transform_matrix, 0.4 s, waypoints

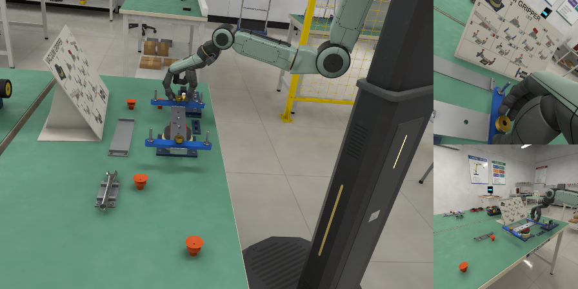R 442 356 919, 2 2 -100, 76 64 3, 34, tips 19 29 149, 31 83 150, 9 83 150, -13 49 80. Base. Camera -626 1004 1432, 69 -54 -48, -56 -82 11
matrix: -0.644 0.765 0.022 0.442 0.765 0.644 0.017 0.356 -0.001 0.028 -1.000 0.919; gripper: 0.034; thumb: 0.019 0.029 0.149; index: 0.031 0.083 0.150; middle: 0.009 0.083 0.150; ring: -0.013 0.049 0.080
base: 0.000 0.000 0.000

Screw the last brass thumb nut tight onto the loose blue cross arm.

matrix: -0.901 0.434 0.011 0.442 0.434 0.900 0.039 0.357 0.008 0.040 -0.999 0.919; thumb: 0.020 0.029 0.149; ring: -0.013 0.049 0.079
base: 0.000 0.000 -0.001
